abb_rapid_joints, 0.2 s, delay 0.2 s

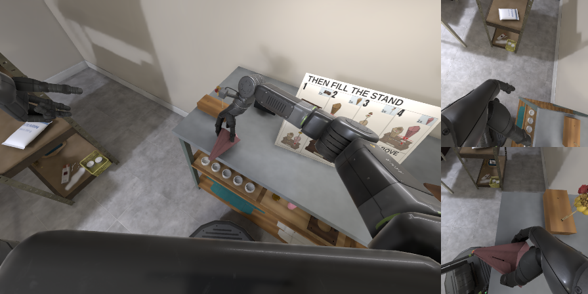R joints 65 14 -73 64 84 -76 15, 469 10 73, -60 3 -80, 65 60 -47, 69, tips 15 0 125, 23 82 125, 6 86 125, -10 41 61, -21 40 55. L joints 87 97 -68 123 89 -84 134, 370 413 320, 49 -56 -66, -3 -77 64, 96, tips 15 12 123, 23 -104 125, 7 -106 126, -10 -41 66, -21 -39 60. Torso joints 387. Base. Head 3 57. Camera 62 7 616, 54 3 -84, 6 -100 0
T_ROB_R: MoveAbsJ [65.3,13.6,-72.8,63.9,83.8,-76.1,15.2], vmax, fine, tool0;
T_ROB_R: g_MoveTo 69.0;
T_ROB_R: Set_thumb [15.2,0.1,124.7];
T_ROB_R: Set_index [23.4,82.3,125.3];
T_ROB_R: Set_middle [6.2,85.8,125.5];
T_ROB_R: Set_ring [-10.0,41.4,60.9];
T_ROB_R: Set_little [-21.1,40.4,55.0];
T_ROB_L: MoveAbsJ [87.0,97.0,-68.3,122.6,89.0,-84.0,133.6], vmax, fine, tool0;
T_ROB_L: g_MoveTo 96.0;
T_ROB_L: Set_thumb [15.3,12.1,123.0];
T_ROB_L: Set_index [23.4,-104.4,124.8];
T_ROB_L: Set_middle [6.8,-106.4,125.6];
T_ROB_L: Set_ring [-9.8,-40.6,66.4];
T_ROB_L: Set_little [-21.4,-38.9,59.8];
Set_torso [387.1];
Set_base [0.0,0.0,0.0];
Set_head [3.2,56.9];

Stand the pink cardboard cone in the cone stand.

T_ROB_R: MoveAbsJ [69.1,29.4,-72.5,88.4,83.1,-79.8,22.1], vmax, fine, tool0;
T_ROB_R: g_MoveTo 54.5;
T_ROB_R: Set_thumb [15.2,4.0,125.2];
T_ROB_R: Set_index [23.3,80.8,125.3];
T_ROB_R: Set_middle [6.2,82.9,125.0];
T_ROB_R: Set_ring [-10.1,41.1,60.9];
T_ROB_R: Set_little [-20.6,40.4,54.8];
T_ROB_L: MoveAbsJ [87.0,96.9,-68.2,122.6,89.0,-84.2,133.7], vmax, fine, tool0;
T_ROB_L: Set_thumb [15.4,11.8,123.3];
T_ROB_L: Set_index [23.9,-105.7,124.3];
T_ROB_L: Set_middle [6.8,-106.5,125.6];
T_ROB_L: Set_ring [-9.8,-40.6,65.9];
T_ROB_L: Set_little [-21.4,-38.9,59.6];
Set_base [-0.2,0.0,0.0];
Set_head [3.1,56.9];
